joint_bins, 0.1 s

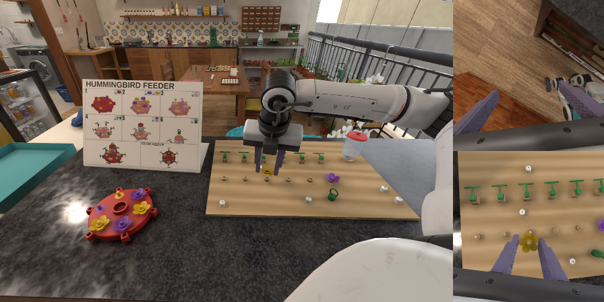R joints 122 81 -115 122 -100 95 -86, 396 -431 77, 17 -25 -95, -82 -57 1, 41. L joints 0 128 18 97 131 -100 17, 352 408 278, 0 0 -100, 0 -100 0, 128. Torso joints 371. Base. Head -40 34. Camera 138 -57 438, 63 -53 -56, -65 -76 0

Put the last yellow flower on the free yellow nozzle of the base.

125 112 128 124 133 118 123 73 128 128 128 128 128 128 128 255 128 128 128 128 128 128
